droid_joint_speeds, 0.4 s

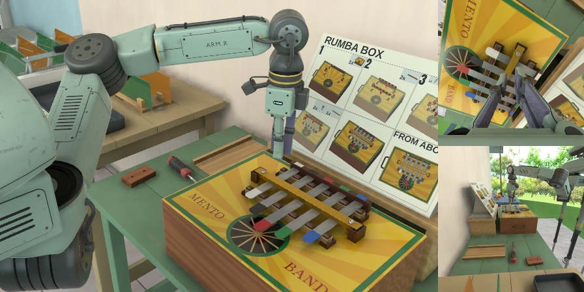R joints -53 114 80 94 -114 -98 18, 727 13 271, 0 0 -100, 89 45 0, 15. Torso joints 606. Base. Camera 105 -510 737, 57 66 -50, 75 -66 0

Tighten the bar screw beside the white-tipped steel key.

[-0.16, -0.09, 0.07, 0.08, 0.09, 0.08, -1.09, 0.88, 0.000, 0.000, 0.000, 0.000]
